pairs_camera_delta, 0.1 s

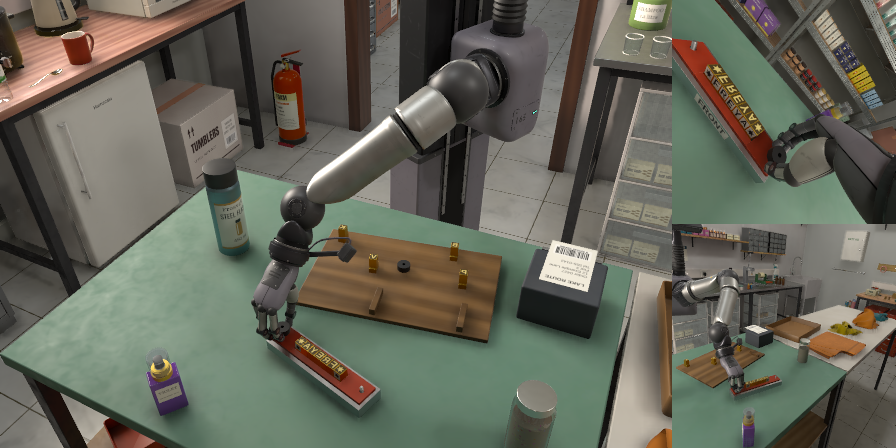R -87 169 968, 6 80 60, -57 52 -63, 18, tips 12 23 104, 20 53 105, 5 54 105, -9 34 51. Base. Camera 749, -5 -80 -59

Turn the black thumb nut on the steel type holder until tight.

position x=+0 y=+0 z=+0 rotation rx=+1.2 ry=+21.3 rz=+16.6 grip=-15 thumb thumb_x=+2 thumb_y=+9 thumb_z=-2 index index_x=-1 index_y=-4 index_z=-1 middle middle_x=+0 middle_y=-5 middle_z=-2 ring ring_x=+0 ring_y=+0 ring_z=-2 | base forward=+0 left=+0 turn_left=+0.0
